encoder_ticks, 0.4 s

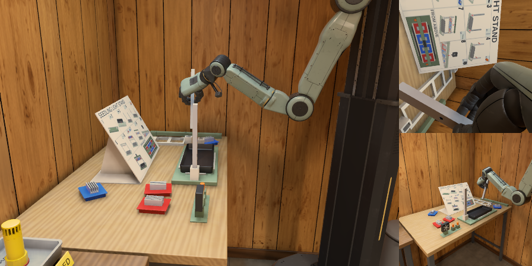R joints 38 13 108 -29 -72 -37, 461 -469 254, -36 -69 -63, 91 -41 -6, 11, tips 20 40 148, 27 71 150, 5 70 149, -16 69 145. Torso joints 769. Base. Camera 1021 808 489, -41 -87 -27, -91 42 1
2482,2200,3279,1714,1229,1628,11,20,40,148,27,71,150,5,70,149,-16,69,145,769,0,0,2048

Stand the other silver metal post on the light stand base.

2448,2116,3256,1499,1368,1699,0,20,53,144,27,62,147,5,66,148,-16,67,145,769,0,0,2048
